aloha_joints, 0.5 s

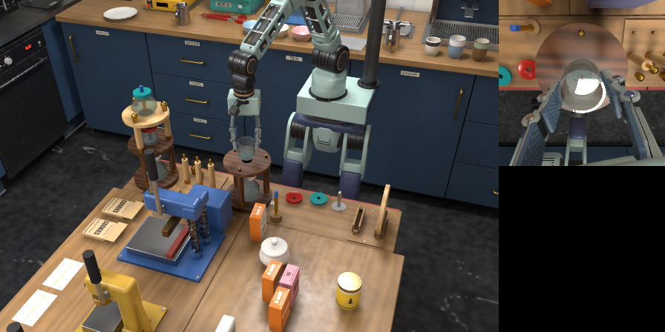R joints 18 25 2 94 -1 61 -32, 513 -144 230, 0 0 -100, 28 -96 0, 56. Torso joints 422. Base. Camera 1775 402 1172, -74 -31 -60, -37 93 -3
[0.318, 0.431, 0.036, 1.644, -0.015, 1.068, -0.559, 0.40, 0.422, 0.000, 0.000, 0.000]

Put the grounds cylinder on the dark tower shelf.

[0.316, 0.444, 0.036, 1.657, -0.016, 1.042, -0.557, 0.36, 0.422, 0.000, 0.000, 0.000]
